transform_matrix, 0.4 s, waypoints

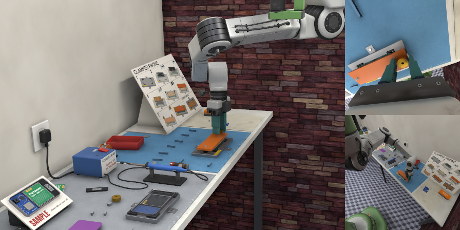R 701 -60 871, 0 0 -100, -27 -96 0, 34. Base. Camera 195 1702 1448, 35 -90 -27, -93 -36 -4
matrix: 0.962 -0.274 -0.001 0.701 -0.274 -0.962 -0.003 -0.060 0.000 0.003 -1.000 0.871; gripper: 0.034
base: 0.000 0.000 0.000

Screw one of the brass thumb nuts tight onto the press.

matrix: 0.762 0.648 0.001 0.700 0.648 -0.762 -0.004 -0.060 -0.002 0.004 -1.000 0.871
